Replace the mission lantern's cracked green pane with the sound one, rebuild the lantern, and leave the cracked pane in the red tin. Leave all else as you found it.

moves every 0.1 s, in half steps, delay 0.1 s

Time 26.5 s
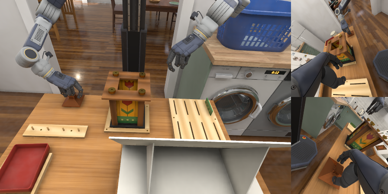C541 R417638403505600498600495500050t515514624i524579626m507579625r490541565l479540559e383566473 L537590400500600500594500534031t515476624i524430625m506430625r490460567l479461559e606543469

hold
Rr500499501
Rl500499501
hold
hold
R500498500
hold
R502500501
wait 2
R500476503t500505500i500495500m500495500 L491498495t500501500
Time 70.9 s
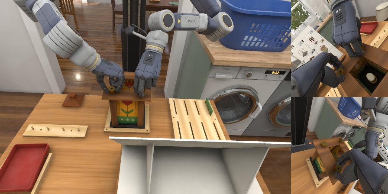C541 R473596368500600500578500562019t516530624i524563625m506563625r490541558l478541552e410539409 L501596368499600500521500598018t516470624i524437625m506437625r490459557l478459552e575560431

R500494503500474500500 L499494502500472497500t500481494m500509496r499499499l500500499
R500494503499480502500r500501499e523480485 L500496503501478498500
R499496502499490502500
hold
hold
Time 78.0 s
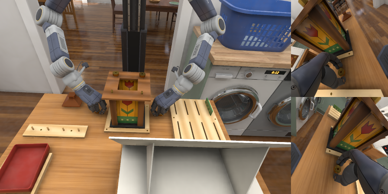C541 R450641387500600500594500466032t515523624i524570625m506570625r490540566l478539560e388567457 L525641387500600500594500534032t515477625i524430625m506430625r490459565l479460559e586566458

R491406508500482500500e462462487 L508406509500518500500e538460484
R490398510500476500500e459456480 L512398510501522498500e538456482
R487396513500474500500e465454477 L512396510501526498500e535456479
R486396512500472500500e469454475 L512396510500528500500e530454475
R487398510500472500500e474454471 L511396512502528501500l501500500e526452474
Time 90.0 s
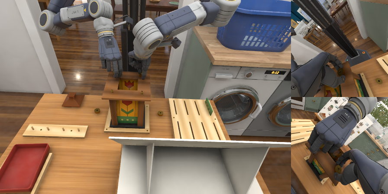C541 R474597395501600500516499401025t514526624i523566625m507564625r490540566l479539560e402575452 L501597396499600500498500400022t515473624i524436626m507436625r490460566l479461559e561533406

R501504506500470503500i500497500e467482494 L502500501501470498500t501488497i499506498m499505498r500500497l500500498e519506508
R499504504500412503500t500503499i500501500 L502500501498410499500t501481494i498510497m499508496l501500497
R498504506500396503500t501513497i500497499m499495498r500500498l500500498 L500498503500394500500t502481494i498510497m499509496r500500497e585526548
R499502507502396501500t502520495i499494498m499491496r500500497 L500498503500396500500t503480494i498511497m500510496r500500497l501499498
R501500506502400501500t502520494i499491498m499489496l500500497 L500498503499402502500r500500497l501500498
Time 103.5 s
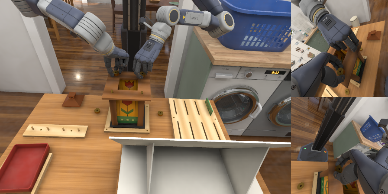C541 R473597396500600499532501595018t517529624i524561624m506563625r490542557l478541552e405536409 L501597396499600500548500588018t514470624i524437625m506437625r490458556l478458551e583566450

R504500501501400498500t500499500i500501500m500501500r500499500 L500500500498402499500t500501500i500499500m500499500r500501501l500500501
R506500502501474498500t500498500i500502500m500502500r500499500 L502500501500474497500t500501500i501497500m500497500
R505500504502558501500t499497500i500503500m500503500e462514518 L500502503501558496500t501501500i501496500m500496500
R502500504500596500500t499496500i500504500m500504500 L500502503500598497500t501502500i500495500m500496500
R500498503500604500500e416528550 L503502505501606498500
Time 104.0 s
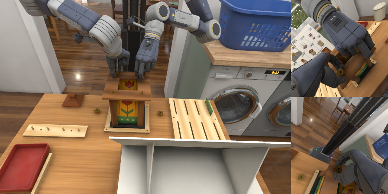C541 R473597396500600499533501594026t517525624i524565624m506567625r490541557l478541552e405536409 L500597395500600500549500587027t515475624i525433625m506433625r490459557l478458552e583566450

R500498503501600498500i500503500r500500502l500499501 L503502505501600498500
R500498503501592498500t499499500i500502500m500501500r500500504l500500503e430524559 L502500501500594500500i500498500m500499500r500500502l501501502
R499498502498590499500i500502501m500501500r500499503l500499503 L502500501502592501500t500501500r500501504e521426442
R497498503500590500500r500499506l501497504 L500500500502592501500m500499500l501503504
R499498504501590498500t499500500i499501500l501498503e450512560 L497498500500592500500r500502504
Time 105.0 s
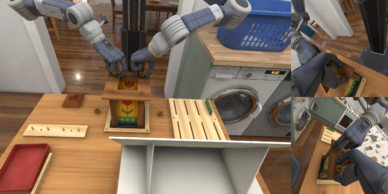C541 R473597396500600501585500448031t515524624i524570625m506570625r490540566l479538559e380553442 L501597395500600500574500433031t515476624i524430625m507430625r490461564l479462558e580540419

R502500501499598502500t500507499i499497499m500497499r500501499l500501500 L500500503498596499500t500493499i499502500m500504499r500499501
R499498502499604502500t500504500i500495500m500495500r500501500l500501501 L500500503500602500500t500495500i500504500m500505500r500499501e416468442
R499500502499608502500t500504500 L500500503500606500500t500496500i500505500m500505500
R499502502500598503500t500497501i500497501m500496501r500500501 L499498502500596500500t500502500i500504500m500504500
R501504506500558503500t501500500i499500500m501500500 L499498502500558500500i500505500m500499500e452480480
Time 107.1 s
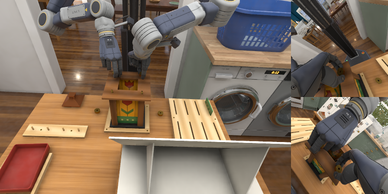C541 R473597396499600500553500415019t517529624i524563625m506563625r490542556l478542551e387563447 L501597395501600500537499407019t514470624i523436625m506436625r490458556l478459551e572537412

R497502503501404498500 L502500501499404502500
R499504502501408498500e470420445 L500500503499408502500t503479493i499509497m500510496e569524564
R499504502500410500500 L500500503499410502500t503480494i498510497
R497502500500410500500 L500500503500410500500t503482494l500499500e552514563
R500502500501408498500 L500500503500410500500t503480493m499511496
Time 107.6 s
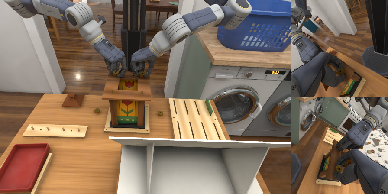C541 R473597396499600499599501488018t516530624i524563625m506564625r490542556l478542551e380543432 L501597395501600500596499472018t515470624i524436625m507436625r490457556l478459551e590543429

R500502500501408498500 L500502503500410500500e527536565
R500502500501408498500 L500502503500410500500e510554564
R502502501500408500500 L500500503500410500500
R502502501500406500500 L499502502500410500500
R502502501502402501500e581474437 L499502502500404500500
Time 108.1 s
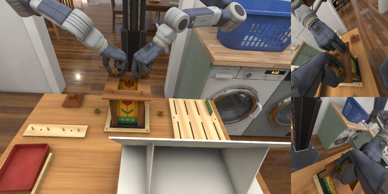C541 R473597396500600499573500568019t516530624i524563625m506564625r490542556l478542551e395539416 L501597396500600500584500555018t515470624i523436625m506437625r490457556l478458551e591556445

R502502501500398500500t499517495i499493498m500491497 L499500502498398499500t503482495i499508498m500509497e422592540
R503504503500394500500t499507498i499497499m500496498 L500500500498394499500t501492498i500503499m500503499
R503502503500398500500t500499500i500501500m500501500e587474459 L500500500498398499500t500500499i500499500m500499500
R502502501502466501500t500499500i500502500m500502500 L499500502500466497500t500501500i500497500m500498500
R500504503502552501500t499498500i500503500m500504501 L500502503501552496500t501501500i500496500m500496500e553464491
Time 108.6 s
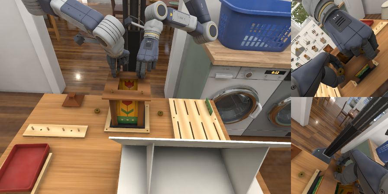C541 R473597396500600500492500600022t517527624i524564625m506564625r490542556l478542551e414533405 L500597396499600500510501600022t514473624i523436625m506436625r490457556l478458551e572575452

R500502503500594500500t499497500i500503500m500504500 L502502501500596497500t501502500i500496500m500496500
R500500503500604500500e414526549 L502502504501606498500i500498500
R499500504500600500500m500502500 L501502506501602498500
R497498503500594500500 L500500503500594500500t500501500m500498500r500501502l500501501
R497498503498592499500t501500500e433522564 L502500501502592501500i500499500r500502506l501502505
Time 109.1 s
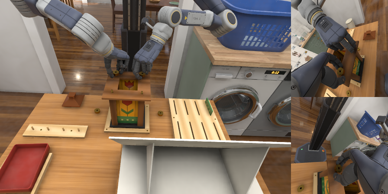C541 R473597396499600500572500570028t516525624i524567625m506569625r490542556l478542551e393541419 L501597396501600500583499556028t515475624i523432625m506432625r490457556l478458551e593552442

R499500504498590499500i500501500m500501500r500499501l500499501 L500498500502592501500r500502504l501503505e500448443
R500500503500590500500t500499500r500499504 L498498499502592501500l501502505
R500500503500590500500i500502500l500499501 L499498502502592501500i500499500r500502504l500501504
R499500502498590499500r500500503l500500502e477538564 L499498502500592503500l500500503
R500500503500590500500t499500500r500500502 L496498505500592500500t500501500m501498500
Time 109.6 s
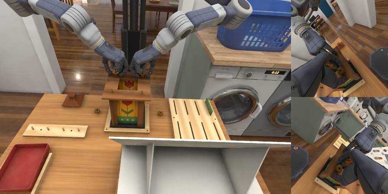C541 R473598396499600500599501490030t516524624i524568625m506569625r490541559l478541552e380547436 L501597395500600500596500473030t515476624i523431625m506431625r490460562l478461558e587543427

R500500503500590500500r500500502e511560553 L499498502500590500500r500500502e436476430
R500500503500592500500t499504500i500497500m500496500r500499506l501498506 L499500502500592500500t500496500i500503500m500505500r500499502l501500501
R502500501500598500500 L500500503500596500500m500505500e421472436
R502500501499602502500i500497500m500495500 L500500503500602500500
R500500503499606502500t500503500i500496500m500496500 L502498501498606499500t500496500i500503500m500504500e411470449
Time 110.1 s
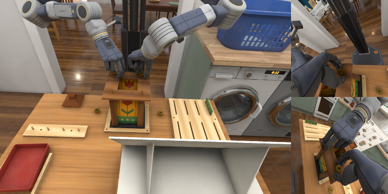C541 R473597396501600500554500416025t514527624i524567625m506566625r490540566l478539559e391567449 L501597395500600500538500408024t515473624i523433625m506434625r490460566l479461560e568536409

R499500502500594503500t501499500 L500498503498592499500t500501500
R499502504500516503500t501500500i500501500m501500500 L500500503500514500500i500503501m500499500e482494491
R501504506500434503500t501508498i499499499m500497498r500500499l501500499 L502502501500434500500t500496499i500501500m500501499
R499502504500400503500t501516496i499495498m500493497r500500497l501501497e399424475 L502500501498400499500t501487497i499504499m500506498r500500498l500500498e577528541
R501502506502396501500t502521494i499492498m499491496 L502500501500394500500t502480494i499507497m500510496r500500497
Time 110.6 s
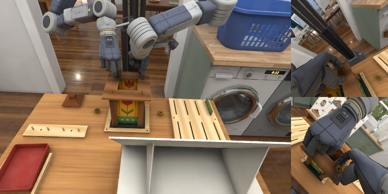C541 R473597396500600500542500409021t515528624i523564624m506564625r490540566l479539559e390566449 L501597395500600500525500403022t515472624i524435625m506435625r490460566l479461560e569536410

R499502504502400501500t501519494i499492498m499491496r500500497l501500497 L503498503502400501500t503480494i499508497m499510496l501500497e579526558
R500500503500404500500i499492498m499490496r500500497l500500498 L502498504499406502500t503480494i499509497m499510496r500500497
R500500503500408500500i499491498l500500498e482428442 L500498503499410502500r500500497l501499497e564520564
R500500503500410500500r500500497l500500498 L500498503500410500500
R502500501501408498500l500501498 L500498503500410500500r500500497l500500498
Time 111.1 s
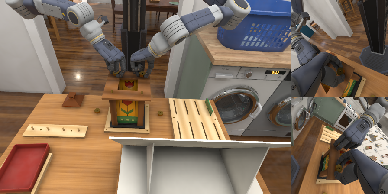C541 R473597396499600499598501478018t516530624i524564625m505564624r490540561l479540554e380545435 L501597395500600500592499462018t515470624i524436625m506437625r490460561l479460555e588543427

R502500501503408500500r500501497l500501498 L500500503500410500500l500500498
R502500501502408501500 L499500504500410500500m500510496r500499497l500500498e520540565
R500500503500408500500 L499500504500410500500
R500500503500408500500t500518494m501491497r500501498l500501499 L499500504500410500500l500499498e487562554
R500500503500408500500 L497500503500408500500
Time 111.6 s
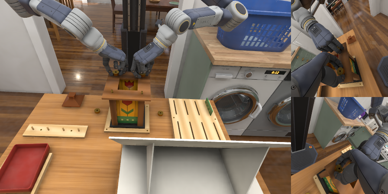C541 R473597396500600500579500561018t516530624i524563625m505563624r490541558l478540552e393540418 L501597396501600500589499546018t515470624i524436625m506437625r490459558l479460553e592554444

R500500503500402500500e583472438 L499500502500400500500r499499499
R500500503500396500500t500512497i499495498m500494498 L499498502498396499500t502487497i499505499m500507498r500499499
R500502503499394502500t500503499i500499499m499499499r500500501e591468450 L497498500498394499500t500497500i500501500m500501500r500500501
R500500503499406502500t500499500i500501500m499501500 L499500502500404500500t500501500i500499500m500499500r500501501l500500501
R500500503500446503500t500498500i500503501m500503500 L500502503501444498500t501500499i500496500m500497500
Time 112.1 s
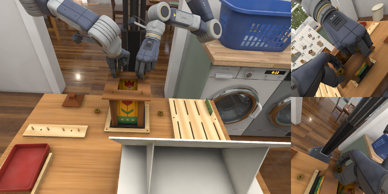C541 R473597396501600500496500600021t516528624i524564624m506563624r490542557l478541551e415532404 L501597395499600500514501599021t513473625i524437625m506437625r490459557l479459551e570576452

Rt499497500i500504500m500504500 Lt502501499i500495500m500496500
R499500502 L500502503t501502499m500496499
Ri500502500 Lt501501500i500499500m500497500
Ri500502500m500502500r500500502l501498502
Rr500500504l500499503 Lt501501500m500499500r500500501l500501501
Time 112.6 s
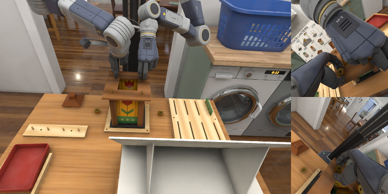C541 R473597396500600500481500598028t516525624i524568625m506568625r490542557l478541551e417532404 L501597395500600500498500600028t514475624i524432625m506432625r490459558l478459552e567577452

Rt499499500i500502500r500499503l500499503 Li500499500m500499500r500500504l500500503
Rm500501501l500499505 L499500504r500501504l500500503
Rr500500502 Li500498501r500502503l501500503
Rr500500502l501499504 Lt500500501r500501503l500500503
Rr500500502 L500500503m500499500l500500502
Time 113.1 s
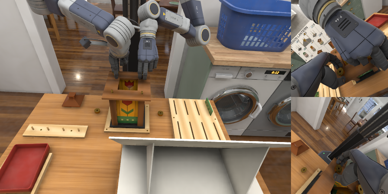C541 R473597396500600500482500598031t515524624i524570625m506570625r490541562l478539558e417532404 L501597396500600500499500600030t515476624i524430625m506431625r490461562l478460556e567577452

Rr500500502 Lr500500502l500500502
R500500503498532499500r500500502e475506508 L499500502500532500500r500500502e537480499
R500500503498578499500 L499500502498578499500r500499502l501501502
R499500502500602500500r500499501e420528538 L500500503500602500500
R499500502501604498500m501500500r500499501 L502500504502606501500
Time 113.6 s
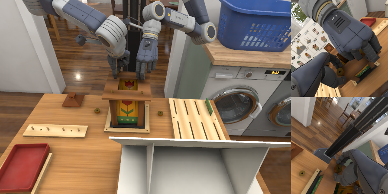C541 R474597396500600499520501598031t515524624i524570625m506570625r490541565l479539559e406536409 L501597396501600500537500593031t515475625i524430626m506430625r490460566l479460559e581568450

R499500502501600498500m501501500e419528556 L502500504500602500500t500501500
R499500502500594500500 L500500503500594500500
R497500503500590500500e433520561 L500500500502590501500
R497500503498590499500 L500500500502590501500e504446444
R499500502498590499500m499500500 L500500500502592501500
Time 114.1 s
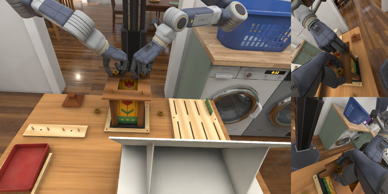C541 R473597396500600500591500542031t515524624i524570625m507570625r490540566l479539559e386542425 L501597396501600500596499527031t515476625i524430626m506430625r490460566l479461560e594545436

R500500503500590500500 L499500502502592501500
R500500503500590500500e475538562 L499500502500592503500
R502500504500590500500t501499501i499500501 L496500505500592500500m501498501
R500500503500590500500e510558554 L499500502500592500500e436476430
R502500501500592500500t501503500i500497500m500496500 L499500502500592500500t499495500i500505500m500504501
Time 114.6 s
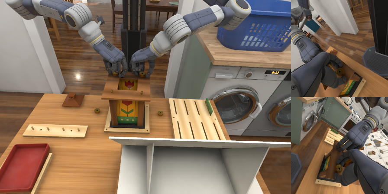C541 R473597396500600500591500459032t515524624i524570625m506570625r490540566l479539559e380553442 L501597396500600500582500443031t516476625i524430626m506430625r490460566l479461560e581540420

R500500503500598500500t500506500i500494500 L500498500500596500500t499494500i500506500m500506500
R500500503500602500500i500494500m500495500 L500500503500602500500t499494500i500506500m500506500e415468439
R502500501502606501500t500505500i500495500m500495500 L500500503498604499500t500496499i500502499m500502499
R502502501500598503500t501503499i500499499m500499500 L500500503498596499500t500489497i499504499m500504498r500500498l500500498
R499502504500526503500t502512496i499496498m500497498r500500498l500501498e528514497 L500500503501526498500t501481493i499508497m499507496r500500497e476492488
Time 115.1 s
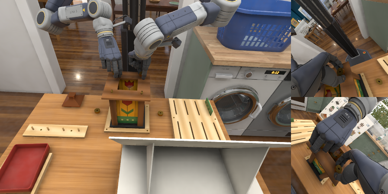C541 R474597395502600500519500402022t513527625i524564626m506564625r490540566l479539559e403575451 L501597396500600500502500400022t516472625i524436625m506435625r490460566l479461560e560533406

R499502504500440503500t504521494i499493498m500494497r500500497l501500497 L500500503501440498500t500479493i498509497m499508496r500500497l501500497
R497502503499402504500t502521493i499492497m500491496l501500497 L500500503500400500500t500479493i498511497m499510497r500500497e577528541
R499502504500394503500t501521493i499492497r500500497l501500497 L499498504499396502500t502479493m500509497r500500497l501500498
R497504503502398501500t500520493i499491497m500492497r500500497 L499498504499400502500i499510497r500500497l500500498e580524557
R499502502500404500500t499520494l500500498 L499498502500406500500r500500497l500500498
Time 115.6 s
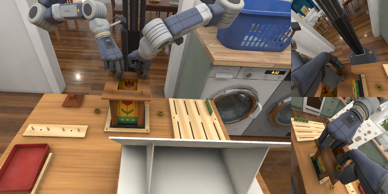C541 R473597396499600500572500431018t516530624i524562624m506564624r490540562l479539555e382556444 L501597396500600500559500419018t515471624i523437625m506437625r490460561l479460556e578539416

R499502502500408500500r500500497l500500498e478424441 L499498502500408500500
R499502502502408501500l500500498 L500498503499410502500r500499497l500499498
R500502500503408500500 L500500503499410502500
R500500500501408498500m500491497r499501498l500501499 L500500503500410500500
R500500500501406498500 L500500503500410500500r499499499l500499498e521536563
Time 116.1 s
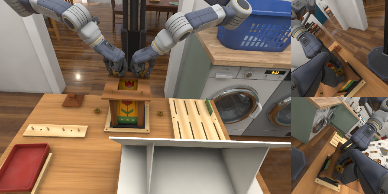C541 R473597396499600500599501510018t515530624i524562624m506564624r491540558l479539553e383543429 L501597396500600500600500494018t514470624i524438625m506436625r491459558l479459553e592545434

R502502501500406500500 L500500503500410500500
R502502501500408500500r500501499l500501499 L499500502500410500500e487560554
R502500501502406501500 L499500502500408500500t504479493r500499499
R502500501502400501500e585472435 L500500500500402500500
R503502503501394498500t499514496i498494499m500494498r500501500 L500500500500396500500t503485496i499506498m500507498
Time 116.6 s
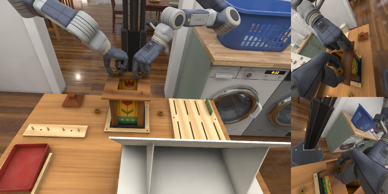C541 R473597396499600499555501583018t515530624i524562624m506564624r490541557l478541551e401537412 L501597396500600500569500573018t514470624i524438625m506436625r490458556l478459551e586563450

R502502504501390498500t500504499i500498499m500498499r499500500e593468449 L500498500501392498500t501496499i500502499m500502499
R502500504502410501500t500499500i500501500m500501500r500499500 L500500500500412497500t499501500i500499500m500499500r500501501
R503500503502490501500t500498500i501503500m500503500r500499500 L502500501500492497500t500501500i500497500m500497500
R502500504500568500500t499498500i500504500m500504500e450520524 L500502503501570496500t500502499i500496500m500496500e575450486
R500500503501600498500t500497500i500504500m500504500 L502502504501602496500t500502499i500495500m500496500
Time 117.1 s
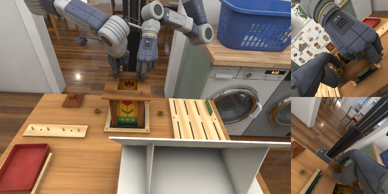C541 R473597395500600499508501600023t515527624i525565625m506566624r490541557l478541551e408535407 L500597395499600500525501597024t514474625i524436625m506434625r490459557l478459551e578571452

R500500503501604498500i500502500m500502500e417528552 L503504505501606498500t499502499
R499500504501598498500t501498500 L502502504503600500500t500502500r500500501l500500501
R497500503501592498500 L502500501500594500500i500498500m500499500r500500503l500501504
R497498503501590498500t502499500e438520561 L502500501500592500500t501500500r500500504l500501503e517432444
R499500504500590500500 L500500500502590501500t501500500l501502503
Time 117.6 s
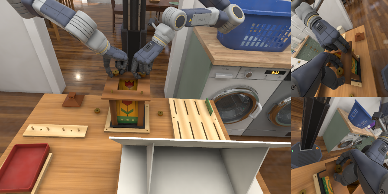C541 R473597395500600500586500552029t514524624i525567625m506569624r490541557l478541551e388542424 L501598396501600499593499536031t514477624i524431625m506431625r490459559l478459553e594547439

R500500503500590500500t501499500r500500501l500499501 L500498500502592501500r500500502l501502503
R499500504500590500500i500501500r500500502l500499502e465524559 L500498500502592501500t501500501i499500501r500500502
R500500503500590500500e481542562 L496498505502592501500r500500502
R502500504500590500500r500500502 L497498503500590500500m500499500r500500502l500500502
R502500504500590500500l501500501 L499500502500590500500r500500502
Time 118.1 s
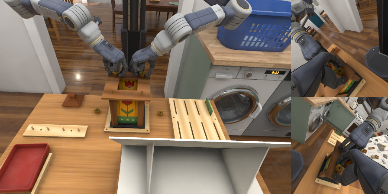C541 R473598396499600500595501468030t515524624i525568625m506568624r490541559l478540553e380551440 L501597396500600500588500452031t515477625i523430626m506431625r490459563l479461557e583541422

R502500504500592500500e540580550 L500500503500594500500r500500502e427474434
R502500501500598500500i499500500m500501500r500500502l500500502 L502500501498598499500r500500502l500500501
R500500500499604502500t499500500i499501500r500500503l500499502 L502500501498602499500e413468443
R500500500499608502500i499501501m500501501r500500504l501499503 L502500501501606498500
R500500503500592503500r500500504l501499503 L502500501501590498500e424474464
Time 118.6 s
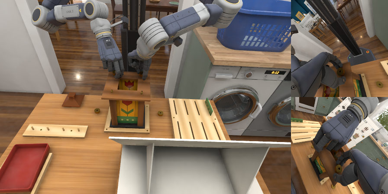C541 R474597395501600500530499405031t515523624i524569625m506569624r490540562l478539556e400573451 L501597396500600500512500401031t515476625i523431626m506430625r490459566l478461559e561534406

R499504507502550504500r500500502 L500498503500548500500
R498504506r500500502l500500502
R497502503500502503500
L499500502
Rr500500501
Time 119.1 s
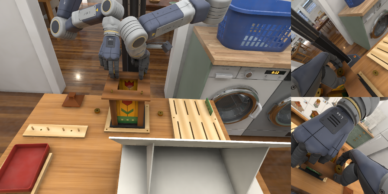C541 R473597395500600500498500400031t515523624i524569626m506570625r490540565l479539559e407577451 L501597396500600500481500402031t515476625i523431626m506430625r490459566l478461559e557532404

R500500503500496500500t500505500i500494500m500495500 L500498503500498500500t500494500i500506500m500504501
R500496503500490500500 L500494503500490500500
R499492504500482500500i500494500m500495500 L500492503500480500500t500494500i500506500m500505500
R500494503500472500500t500501500m500496500 L500496503500472500500t500497499i500502499m500502499
R500498503500454500500t500505499i500496499m500498499r500500499e449472493 L500498503500456500500t501490497i500505498m500504498r500500499l501499499e533510514
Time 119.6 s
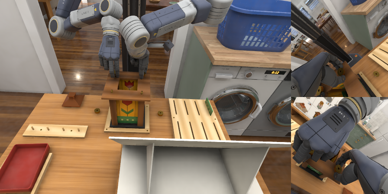C541 R473596396500600500508500400023t515527624i524564626m506565626r490540566l479539559e403575451 L501596396500600500492500400022t515472625i524435626m506435626r490459566l478461559e560533405

R500500503500424500500t501511497i499494498m500496498r500500497l500501498 L500498503498424499500t502483495i499508497m500506497r500500497l501499497
R499500504500402500500t501516495i499492497m500494497l501500497 L500498503500402500500t503483495i499509498e579526546
R501500506500396500500t501518495i498491497m499493497r500500497l501501497 L502498504499398502500t503485496m500506498r500500497
R499500504500400500500t501519494i498490496m499492496r500500497l501501498 L502498504499402502500r500500497l500500498e579526561
R500498503501406498500r500500497l500500498e464420443 L500498503500406500500t503483495i498509497m500507498l500500498
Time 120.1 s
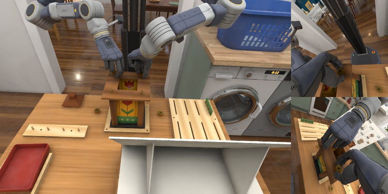C541 R473597396499600500578501437019t515530624i524563625m506564625r490540563l479539556e381554443 L501597395500600500566499425019t515470624i524436626m506436624r490459562l479460556e580539418

R499498502501408498500r500500497l500500498 L500498503500408500500t503480493i498511496m500507497r500500497l500499498
R500498500500406500500r500500497l500500498 L500498503499406502500t502479493i498512496m499508497l500499498
R502498501500404500500 L502500504500404500500r500499497l500499498
R502498501501404498500t502517494r500501497l500501498 L501500506500404500500l500499498e529534567
R502498501501406498500 L499500504500408500500m500508497l500499498e511548563
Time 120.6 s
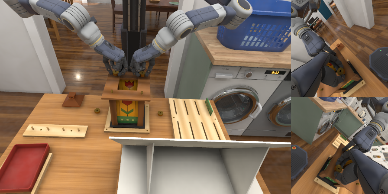C541 R473597396499600499598501522019t515530624i524563625m506564624r490540559l479540553e385543427 L501597396501600500600499506018t515470624i524436625m505437625r490459558l479459553e593546437

R502498501501406498500 L497500503500410500500r499499498
R500498503500404500500m500492497r499501499l500501499 L499500504500406500500
R500498503500406500500e576470438 L500498503498406499500
R500496503500430500500 L499496502498428499500
R500496503500458500500r500502499 L499496502498454499500
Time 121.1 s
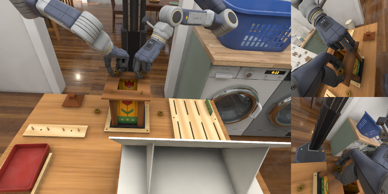C541 R473596396500600500545500589019t515530623i524563625m506563624r490542556l478542551e403537411 L501596396499600500560500580018t515470624i524437625m506437625r490458556l478458551e586563449

R500496503500470500500 L500496503500470497500
R500494503499474502500 L500496503501476498500
R500496503499484502500 L500500503501484498500
hold
Lt503485496i498509497m500505498r500499499
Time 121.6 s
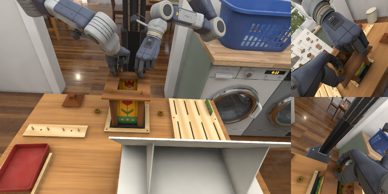C541 R473595396500600500523500597019t515530623i523563625m506563624r490543556l478542551e407536408 L501595396499600500539501592018t515470624i524437625m506437625r490458556l478458551e581568450

Lt503486496
R500498503 L500498503r500499500
R500482503t500518494 L500482503
R497464503 L500464503500502500500
R489468504500510500500e484484500 L507468503500510500500
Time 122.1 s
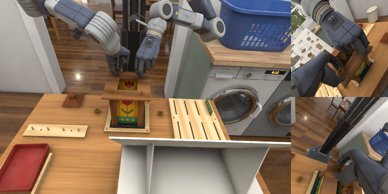C541 R473593396500600500523500597018t514530623i523563625m506564624r490543556l478542551e407534408 L501593396500600500540500592019t516470624i524436625m506437624r490457556l478458551e580567448

R483482505500520500500 L516482505500520500500
R475492506500528500500 L523492506500526500500
R472496506500532500500 L527498509500532500500
R471498507500534500500 L528500507500536500500
R471500507500536500500 L529500505500534500500
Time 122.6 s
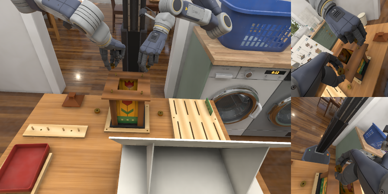C541 R468589397500600500545500589018t513530623i523563625m506564624r490543556l478542551e395535414 L506589397500600500560500580019t516470624i524436625m506437624r490457556l478458551e591560452

R471500505500534500500t503517495e454504535 L528500507500534500500t501485495i498510497
R472500506500534500500 L528500507500534500500t501486496i498509497
R471500507500534500500 L529500505500534500500
R471500507500534500500 L529500505500534500500
R469500506500534500500 L529498505500534500500
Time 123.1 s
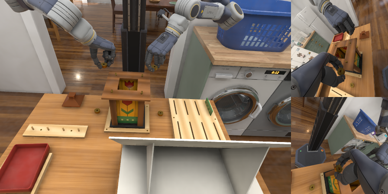C541 R460589398500600500572500569019t514530623i523563625m506564624r490543556l478542551e383538426 L515589398500600500583500556019t516470624i523436625m506437624r490457556l478458551e600550456

R471500507500534500500e464506545 L528500507500536500500
R471500507500534500500e465502546 L528500507500536500500
R471498505500534500500e470506547 L528500507500534500500
R472500506500534500500e473510550 L529500505500534500500
R471500507500534500500e474508551 L529500505501534498500
